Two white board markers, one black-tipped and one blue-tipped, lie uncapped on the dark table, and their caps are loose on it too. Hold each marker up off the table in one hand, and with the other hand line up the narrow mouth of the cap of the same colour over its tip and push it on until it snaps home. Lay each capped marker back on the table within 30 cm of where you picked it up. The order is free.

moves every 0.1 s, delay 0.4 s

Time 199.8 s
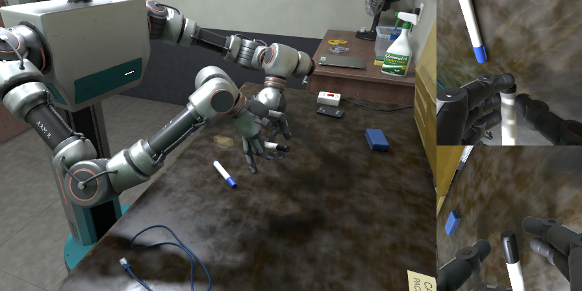C531 R540607430571570509442565451046t500469645i523526646m500532647r477591637e434613399 L533619454480586454591534524012t500514644i523496645m500485647r477487647e532589561

R484496481497502511500r500502498e499471478 L518520490522487496500t500492497
R489500488499501506500e497485487 L516522490523487495500t500491496i500502499m500507498
R494500494499500503500 L512526492521487494500t500490496i500503499r500505499
L507529494518489494500t500489495m500508497r500506498
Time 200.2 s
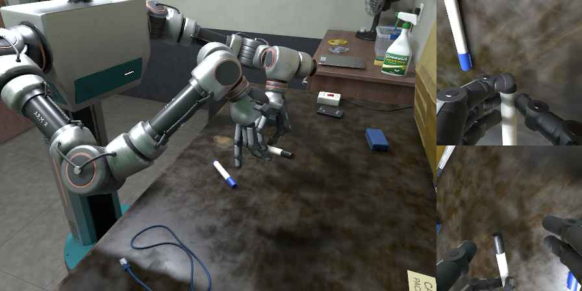C531 R533599420557582501429549450069t500456645i523542647m500543647r477601631e438601391 L537624456485593466589528537012t500514644i523496645m500485647r477487647e533587558

Rr500501500 L503525497510494496500i500504499
L501517499503498498500
L500510500t500491497i500503499m500507498
L500505500t500493497i500502499m500506498r500504498
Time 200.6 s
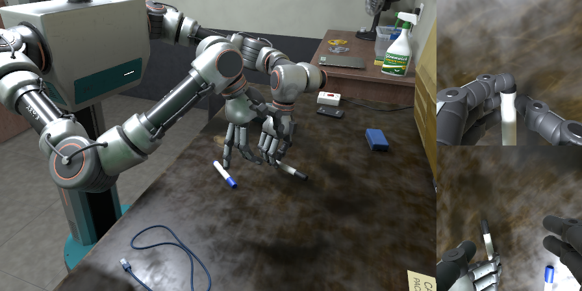C531 R529599415549587498424542450070t500456645i523542647m500543647r477602629e437593384 L543636453495600496580506559011t500514644i523496645m500485647r477486647e534583539

hold
Lr500504499
hold
hold
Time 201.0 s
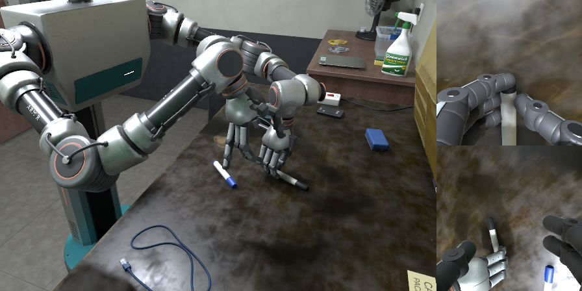C531 R529599416549587498424542450070t500456645i523542647m500543647r477603629e437592384 L544642452498600502578500563011t500514644i523496645m500485647r477487647e532584533

Lt500496498i500501499m500503499r500502499
L500501500t500501500i500501500m500501500r500500499
Li500499500m500499500r500499500
Lt500501500i500498500m500498500r500498500
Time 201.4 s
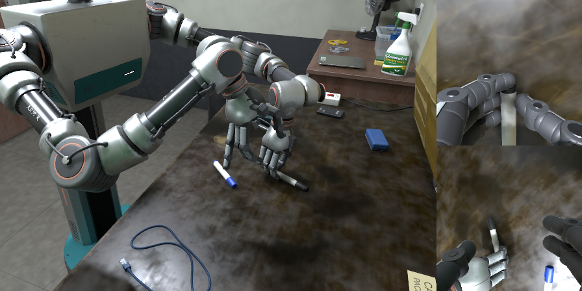C531 R529599415549587498424542450070t500456645i523542647m500543647r477603629e437592384 L544643452498600502578500562012t500514644i523496645m500485647r477486647e532584533

Lt500502500i500497500m500497500r500497500
Lt500503500i500496500m500497500r500497500
L500497500t500509501i500485501m500492500r500492500
L500492501t500515500i500482501m500488499r500488499
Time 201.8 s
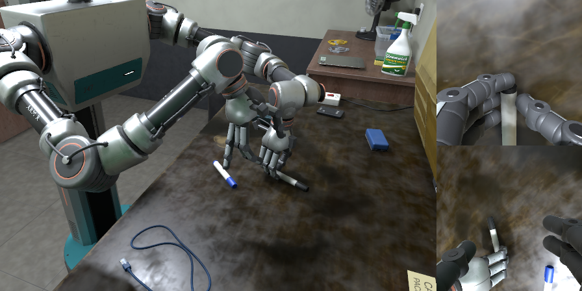C531 R529599416549587498424542450070t500456645i523542647m500543647r477603629e437592384 L544643452498600502578500562014t500516644i523496645m500484647r477485647e532584533

L499479502496500496500t500519500i500481501m500484499r500484499
L497468503491500491500t500520501i500479501m500482500r500482500
L494464506487500487500t500517500i500479500m500485500r500484500
L490465510484500484500t500511500m500491500r500489500
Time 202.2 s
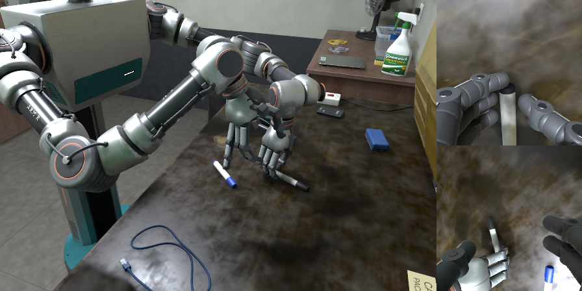C531 R529599415549587498424542450070t500456645i523542647m500543647r477603629e437592384 L544642452498600502578500562024t500520645i523487646m500478647r477480647e532584533

L485469515483500483500i500491500
L482474518484500484500
L484481516488501489500
L488489512492501494500
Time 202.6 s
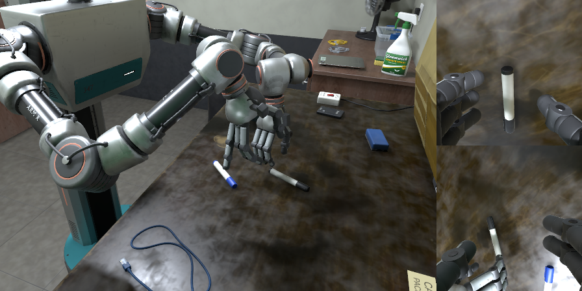C531 R529599415549587498424542450070t500456645i523542647m500543647r477603629e437592384 L542628454514598486578498563064t500541645i523463647m500459647r477461647e535580542

L493496506496500497500
L498499501
hold
hold
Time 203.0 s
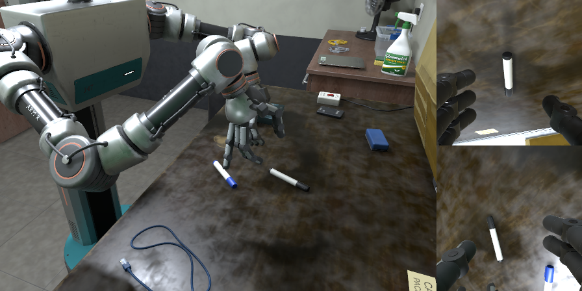C531 R529599416549587498424542450070t500456645i523542647m500543647r477603629e437592384 L536617461534588465577495563069t500544645i523457647m500457647r477457647e536578560

hold
hold
hold
hold
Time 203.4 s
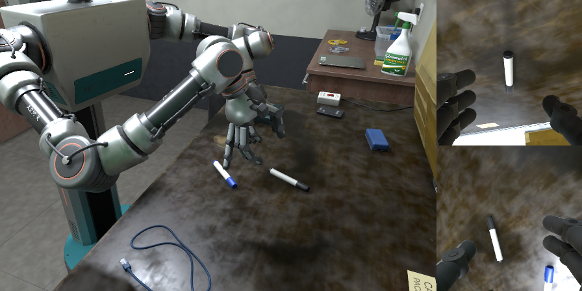C531 R529599415549587498424542450070t500456645i523542647m500543647r477603629e437592384 L535617462535586464577495563069t500544645i523457647m500457647r477457647e536578562

hold
hold
hold
hold
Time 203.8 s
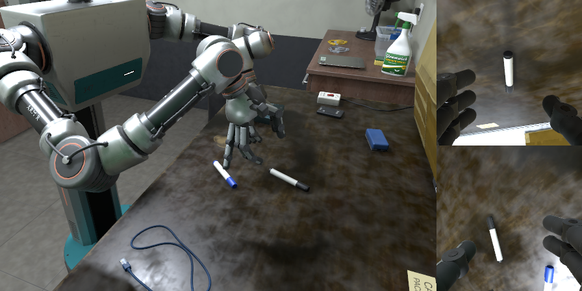C531 R529599415549587498424542450070t500456645i523542647m500543647r477603629e437592384 L535617462535586464577495563069t500544645i523457647m500457647r477457647e536578562

hold
hold
hold
hold
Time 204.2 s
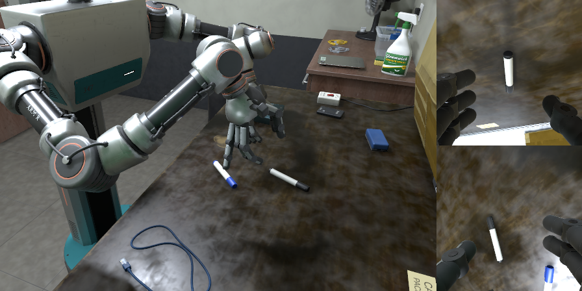C531 R529599415549587498424542450070t500456645i523542647m500543647r477603629e437592384 L535617462535586464577495563069t500544645i523457647m500457647r477457647e536578562

done
